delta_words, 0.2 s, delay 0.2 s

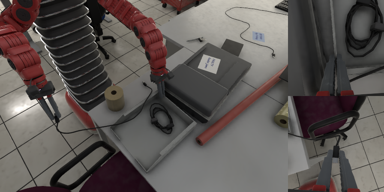R -341 592 343, 19 91 -37, -93 4 -37, 14. L 107 675 519, 20 95 -23, -75 0 -67, 4. Camera 730, 2 80 60, 100 -2 0

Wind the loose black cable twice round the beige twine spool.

R right 10 up 6 near 13 cw 1 close 14 L right 6 near 8 ccw 3 open 10
